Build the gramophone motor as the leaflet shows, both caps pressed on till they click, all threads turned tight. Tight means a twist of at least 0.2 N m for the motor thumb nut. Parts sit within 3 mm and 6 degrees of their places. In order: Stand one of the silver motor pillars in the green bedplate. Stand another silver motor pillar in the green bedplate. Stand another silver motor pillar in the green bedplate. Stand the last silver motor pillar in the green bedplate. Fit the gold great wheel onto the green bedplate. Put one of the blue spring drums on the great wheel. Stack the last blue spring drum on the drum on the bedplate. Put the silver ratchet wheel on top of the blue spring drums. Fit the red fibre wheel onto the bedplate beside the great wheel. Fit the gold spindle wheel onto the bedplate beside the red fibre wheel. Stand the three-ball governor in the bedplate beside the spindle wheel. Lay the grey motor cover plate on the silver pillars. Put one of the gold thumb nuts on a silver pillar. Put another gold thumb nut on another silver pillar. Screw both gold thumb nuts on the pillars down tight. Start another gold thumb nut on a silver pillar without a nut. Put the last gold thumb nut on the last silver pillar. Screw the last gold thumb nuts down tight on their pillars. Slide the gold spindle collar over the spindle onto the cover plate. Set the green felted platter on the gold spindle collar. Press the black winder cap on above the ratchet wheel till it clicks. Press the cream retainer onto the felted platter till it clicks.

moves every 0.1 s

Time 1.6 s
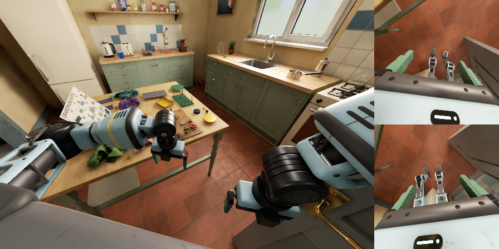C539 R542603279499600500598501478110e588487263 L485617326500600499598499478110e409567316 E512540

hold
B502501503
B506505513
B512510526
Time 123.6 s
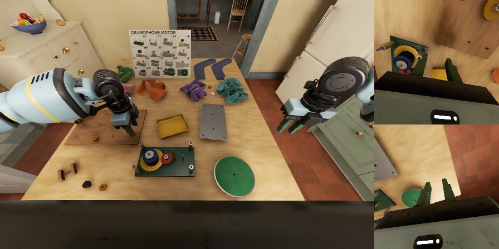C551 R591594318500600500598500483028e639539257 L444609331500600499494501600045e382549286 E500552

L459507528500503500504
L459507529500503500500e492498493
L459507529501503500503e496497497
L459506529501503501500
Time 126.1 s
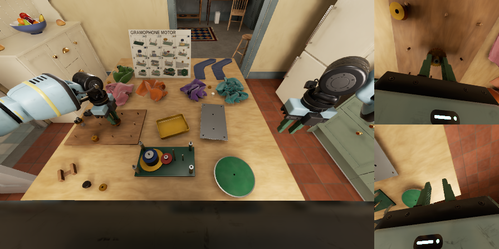C551 R591594318500600500598500483028e639539257 L411623355500600500502500600025e381553285 E500552

L500500500500500500494
L500500500500500500494
L500500500500500500494
L500500500500500500494
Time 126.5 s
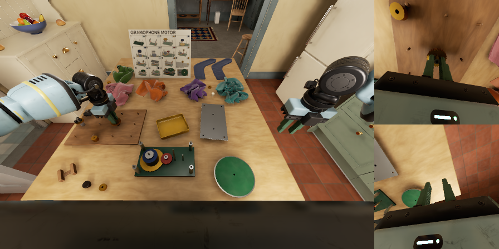C551 R591594318500600500598500483028e639539257 L411623355500600500502500600014e381553285 E500552

hold
hold
L500500500500500500496
L500500500500500500504
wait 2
L501488500
L502475499
L511466493
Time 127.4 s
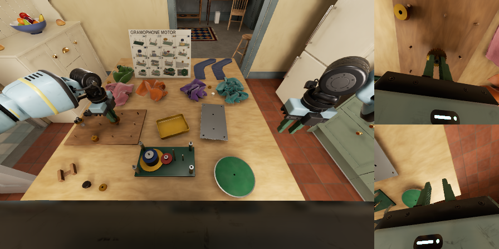C551 R591594318500600500598500483028e639539257 L411618355500600500502500600014e381551284 E500552

L522466486
L533473480
L540484475
L542490473e502494503
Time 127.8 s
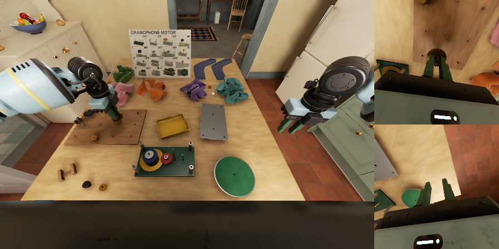C551 R591594318500600500598500483028e639539257 L424607346500600501502499600014e379547284 E500552

L543490473e505494505
L543490473e508496508
L543490474e511497510
L543492473e512498511
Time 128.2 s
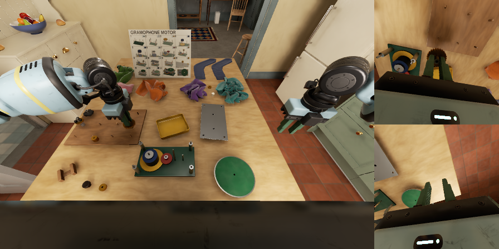C551 R591594318500600500598500483028e639539257 L443603334500600500502500600014e382545287 E500552

L543489474e517496514
L543491473e519497515
L543490474500500500500e521496516
L543490473
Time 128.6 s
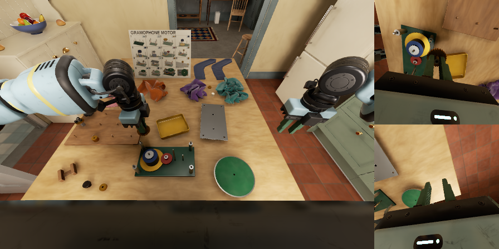C551 R591594318500600500598500483028e639539257 L462599322500600500502500600014e390544293 E500552

L543490473
L543490474
L542491474
L538491476
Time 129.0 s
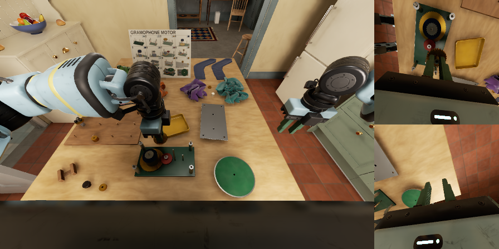C551 R591594318500600500598500483028e639539257 L480594310500600500502500600014e404542300 E500552

L532492480
L518496488
L506499496
hold
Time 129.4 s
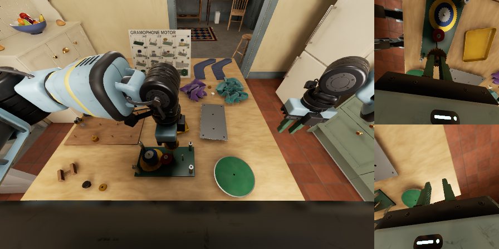C551 R591594318500600500598500483028e639539257 L489592304500600500502500600014e412541303 E500552

hold
L500507501
L500513501500500499500
L500513501
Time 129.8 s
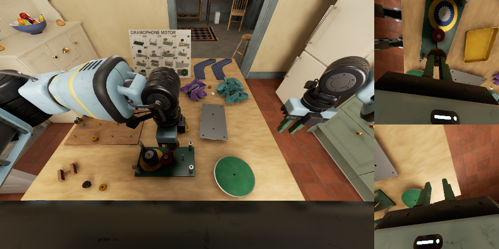C551 R591594318500600500598500483028e639539257 L489595305500600500502500600014e411543303 E500552

L499510500
L500513500e498504499
L500518500e498506499
L500524501
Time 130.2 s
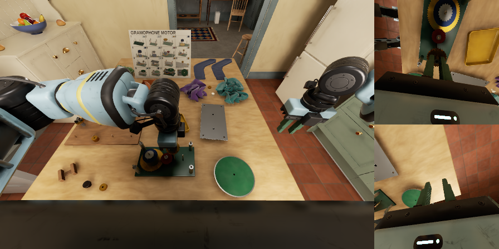C551 R591594318500600501598500483028e639539257 L489602305501600500502500600014e411546303 E500552

L500529501
L500531501
L500531501
L500529501
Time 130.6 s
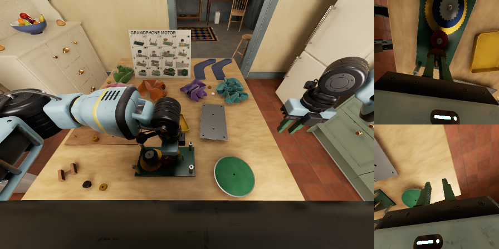C551 R591594318500600500598500483028e639539257 L489615305501600499502500600014e411554302 E500552

L500526501
L500515501
hold
hold
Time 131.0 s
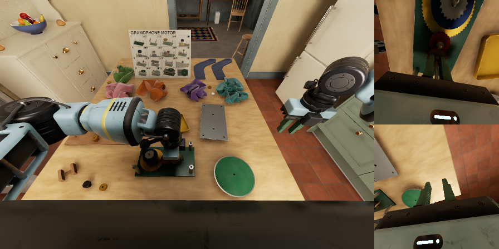C551 R591594318500600500598500483028e639539257 L489623305501600500502500600014e412558302 E500552

hold
L500500501500500500512
hold
hold
hold
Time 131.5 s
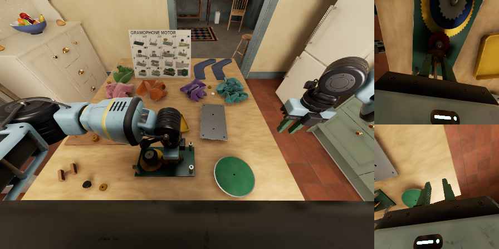C551 R591594318500600500598500483028e639539257 L489623305501600500502500600026e412558302 E500552

hold
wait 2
L500486500
L500471500
L500459500
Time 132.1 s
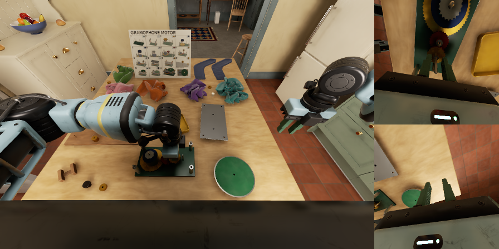C551 R591594318500600500598500483028e639539257 L489616305501600500502500600026e411555302 E500552

L497453500500500500503
L485458505e485473497
L472469511
L460486515
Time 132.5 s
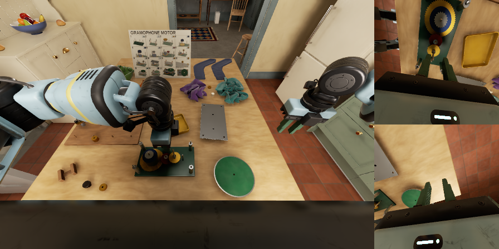C551 R591594318500600500598500483028e638539257 L482599307501600500502500600029e405544301 E500552

L453500518500500500504
L451507519
L451507519
L451506519
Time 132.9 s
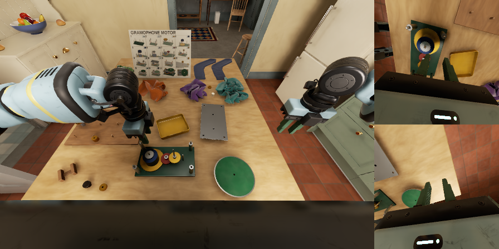C551 R591594318500600500598500483028e639539257 L462600316501600500502500600033e388545291 E500552

L452506519500500501505
L452506519
L451506519e478498478
L451506519e480497479
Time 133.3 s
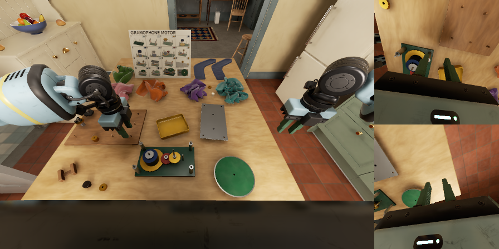C551 R591594318500600500598500483028e639539257 L443603323501600500502500600038e376546281 E500552

L452506519500500500505
L452506519
L451506519
L451506519
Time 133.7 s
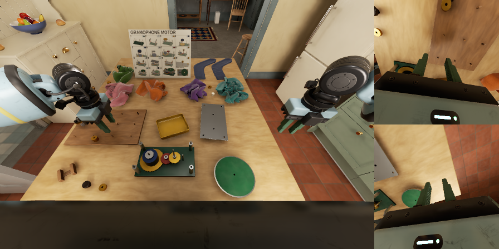C551 R591593318500600500598500483028e639539257 L419605333501600500502500600043e370546273 E500552

L451506519500500501505
L452506519
L452506519e498499496
L452506519e500498499
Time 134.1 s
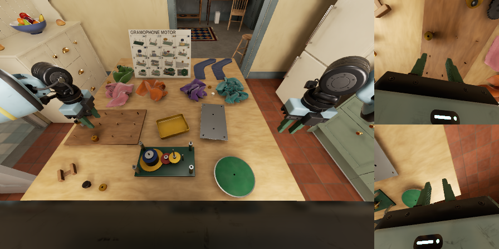C551 R591594318500600500598500483028e639539257 L398608342500600499502501600048e368546271 E500552

L452506519501500500505
L452507519
L452506519
L456506518
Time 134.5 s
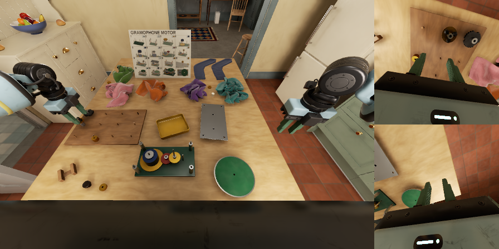C551 R591594318500600500598500483028e639539257 L377611350501600500502500600053e370548274 E500552

L463505515
L478503509
hold
L500500501
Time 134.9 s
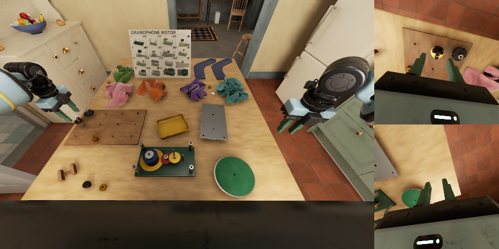C551 R591594318500600500598500483028e639539257 L366613355501600500502500600053e374549278 E500552

hold
L500501500
L500508501
L499516502
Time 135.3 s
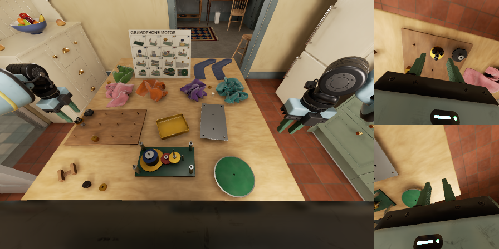C551 R591594318500600500598500483028e639539257 L366615355500600500502500600053e374549279 E500552

L499520502499499500500
L500520501
L500519501
L500517500
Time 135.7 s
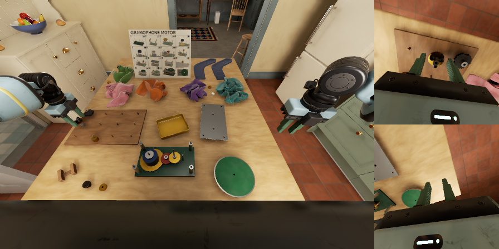C551 R591594318500600500598500483028e639539257 L366623355500600499501501600053e377553281 E500552

L501510500
L500503500
hold
L500500500500500500494
hold
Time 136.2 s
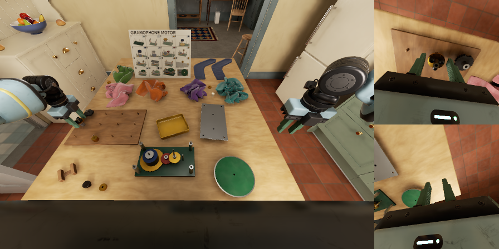C551 R591594318500600500598500483028e639539257 L366625355500600500501500600047e377554281 E500552

L500500500500500500494
hold
L500500500500500500494
hold
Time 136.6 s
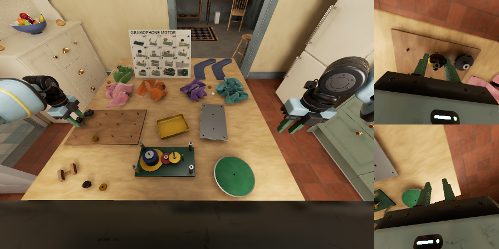C551 R591594318500600500598500483028e639539257 L366625355500600500501500600040e377554281 E500552

hold
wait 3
L500487500
L503473499
L515465494
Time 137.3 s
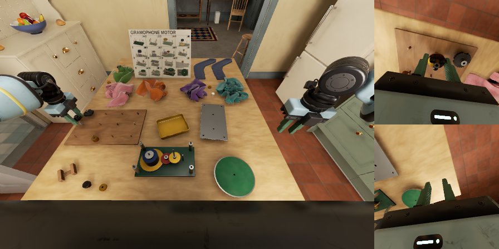C551 R591594318500600500598500483028e639539257 L366620355500600500501500600040e376552280 E500552

L530467488
L542477484500500500500
L549487483e490491487
L551493482
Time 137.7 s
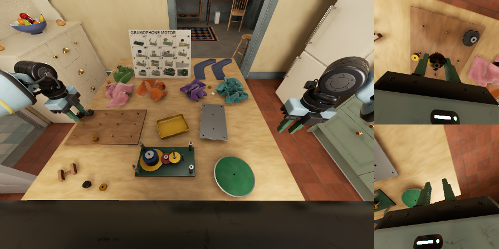C551 R591594318500600500598500483028e639539257 L380610350500600500501500600040e370547273 E500552

L552493481
L552493481500500500500
L552492481
L552493481
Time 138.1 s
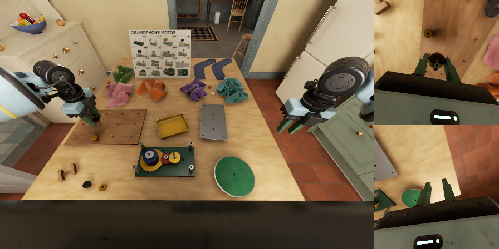C551 R591594318500600500598500483028e639539257 L405606340499600501501499600040e369546272 E500552

L552493481
L552493481e509496513
L552493482
L551493482
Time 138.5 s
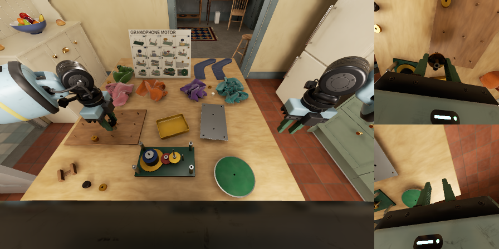C551 R591594318500600500598500483028e639539257 L428603331499600500501500600040e373545277 E500552

L551492482
L551493481
L551493481
L552493482e528495525
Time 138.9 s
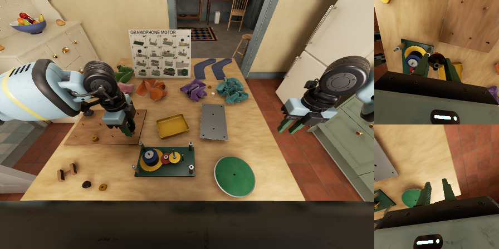C551 R591594318500600500598500483028e639539257 L450600323500600500501500600040e382545287 E500552

L552492482
L551493481
L551493481
L551492481
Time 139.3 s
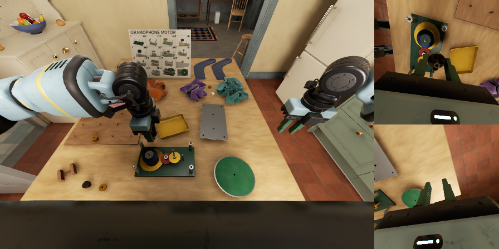C551 R591594318500600500598500483028e639539257 L472597314500600500501500600040e397543297 E500552

L551493482
L550499482e544497517
L546507483
L531517489
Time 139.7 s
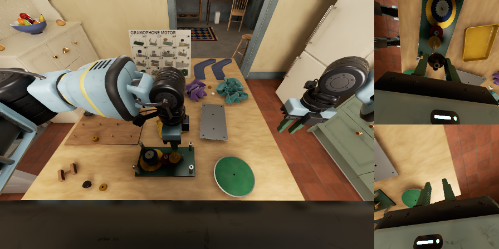C551 R591594318500600500598500483028e639539257 L494597306500600500501500600040e417543305 E500552

L514524495
L503516499
L500505500
hold
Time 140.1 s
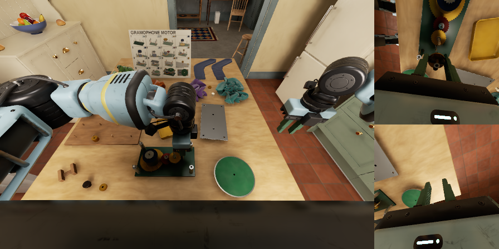C551 R591594318500600500598500483028e639539257 L498603305500600500501500600040e420547305 E500552

L500500500
L499502500
L499509500501500500500
L500517499
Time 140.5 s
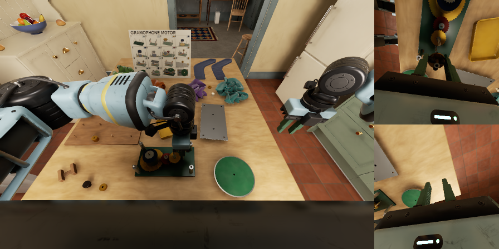C551 R591594318500600500598500483028e639539257 L497605305500600500501500600040e420548305 E500552

L500517499
L500513500500500499500
L500509500
L500510500
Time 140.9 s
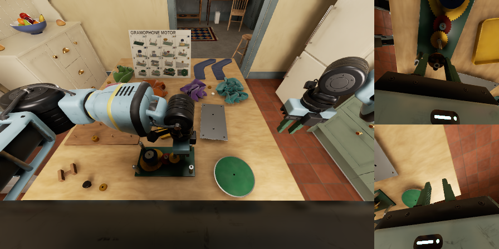C551 R591594318500600500598500483028e639539257 L497611305501600500501500600040e420551305 E500552

L500516500
L500524500
L500527500
L500524500
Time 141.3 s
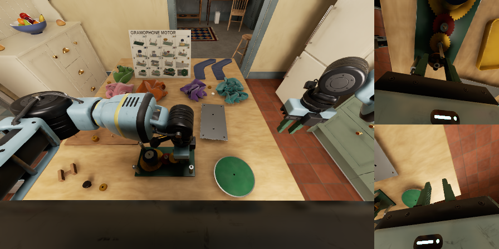C551 R591594318500600500598500483028e639539257 L497621304501600500501500600040e420557304 E500552

L500514500
hold
L500500500
hold
L500500500500500500513
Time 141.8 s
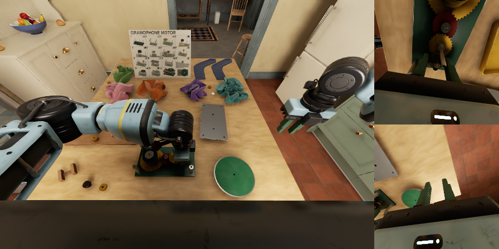C551 R591594318500600500598500483028e639539257 L497624304501600500501500600040e420559304 E500552

hold
hold
hold
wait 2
R491501507501500506504 L500486500
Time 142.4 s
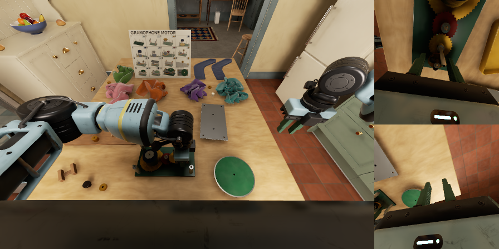C551 R591594318499600501598501483028e639539257 L497624304501600500501500600053e420559304 E500552

R481503515502500513508 L498471500
R476504518502499516500 L489462502
R474505519502499517505 L478461504e478474498
R474506520502499517500 L463470506
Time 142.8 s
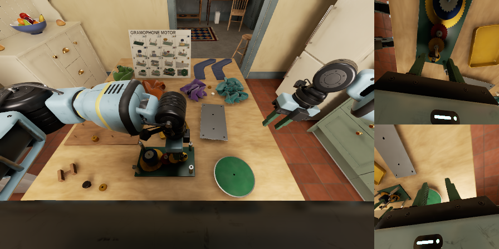C551 R580596326475597503595525484041e637541260 L491607306501600501501499600053e415550304 E500552

R475507520503499518505 L452483508
R475506520503500518500 L446490509
R476508519502500518505 L445492509
R477508519502499518500 L446491509
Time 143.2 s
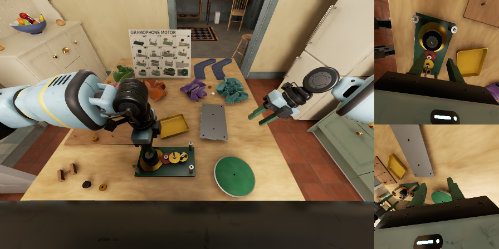C551 R570599335450586506585550486051e635546264 L467603310501600501501499600053e394546295 E500552

R479509518503499517504 L447491509500500501500e459491470
R480508519503500517500 L446491509e462491468
R481509518502500518505e492515509 L446492508e465494466
R482509518502499518500 L446492508e470496466
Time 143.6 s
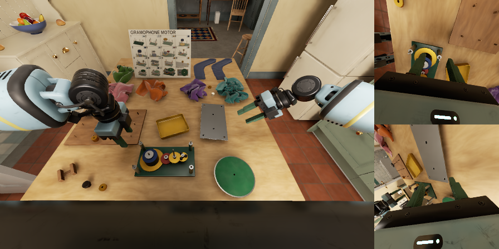C551 R561603343429570509569572489060e632553268 L444599314501600501501499600053e376543281 E500552

R483509518503499518505 L446491509499500501500e472495466
R485510517503500518500 L446492509
R487511517502500517505 L447492509
R488510518502500517500 L452491508
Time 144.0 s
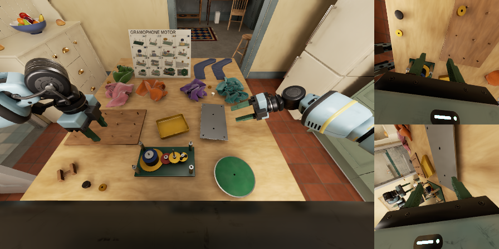C551 R555607351413549511548587493070e626563272 L420595318500600500501500600053e365541267 E500552

R489513517502499517504 L460493507
R492513516503499517500e473533510 L477496504
R494511514502500515500e472531508 L492499501
R497508508501500509500
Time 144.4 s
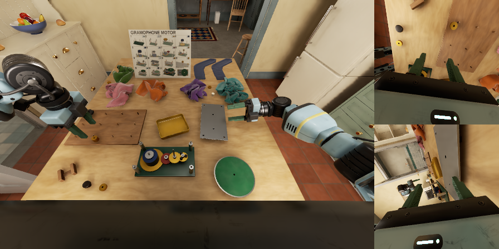C551 R552612358404527511527596496074e615577277 L412594320500600500501500600053e362541261 E500552

hold
hold
hold
R501510501
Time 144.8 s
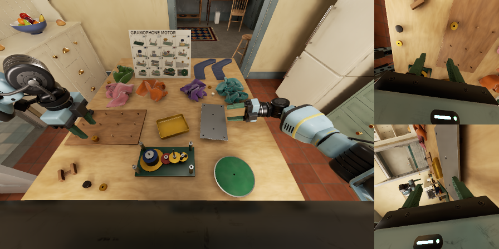C551 R552613358404526511526597497074e613578278 L412594320500600500501500600053e362541261 E500552

R502519502e489512501
R498519502e487516500
R494513502e488513500
R489507502500501500500
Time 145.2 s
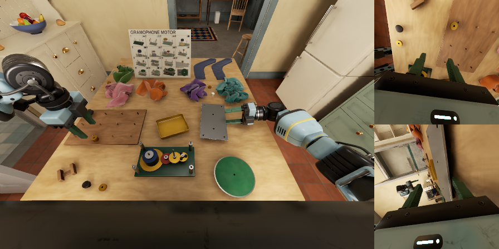C551 R551620359404526511526597497074e608583279 L412594320500600500501500600053e362541261 E500552

R487504502
R491501501500500500500
hold
hold
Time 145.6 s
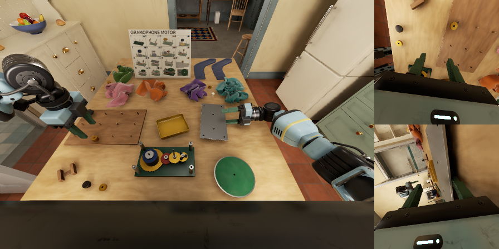C551 R548620359404526512526597497074e606584279 L412594320500600500501500600053e362541261 E500552

R500500500500500500460
R500500500500500500460
R500500500500500500460
R500499500500500500460
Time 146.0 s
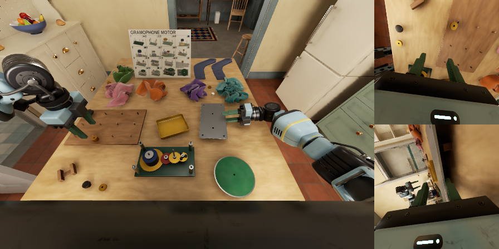C551 R548620359404526512526597497034e606584279 L412594320500600500501500600053e362541261 E500552

R500499500500500500460
R500500500500500500473
hold
hold
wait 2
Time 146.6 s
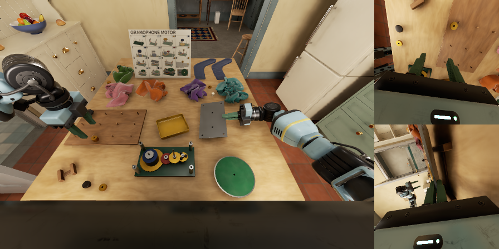C551 R548620359404526512526597497004e606584279 L412594320500600500501500600053e362541261 E500552

R502490500501500507500
R503480500502500514500
R502475500502500518500e490511498
R498478499502501518500e488516496 L500500500
